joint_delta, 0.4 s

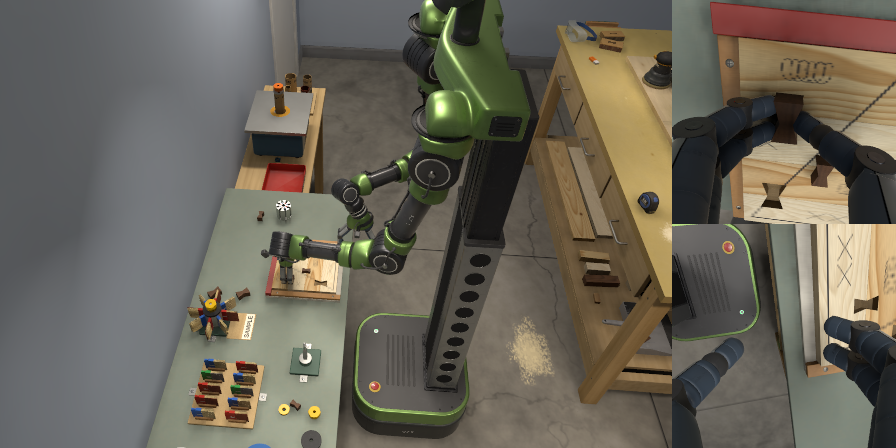R joints -31 -18 106 23 -111 33, 269 -55 94, 15 13 -98, 99 -2 15, 62, tips 0 -41 146, 12 38 146, -12 38 146. L joints -14 7 74 36 -75 96, 484 65 51, 0 7 -100, -1 -100 -7, 10, tips 0 14 145, 12 -13 146, -12 -13 147. Torso joints 817. Base. Camera 252 1235 1575, 4 -68 -73, -100 -7 1

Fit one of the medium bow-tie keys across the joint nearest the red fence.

R500500500500500500501t500501499m500500500 L500500499500500500508t500504500i500496500m500496500 B500500500
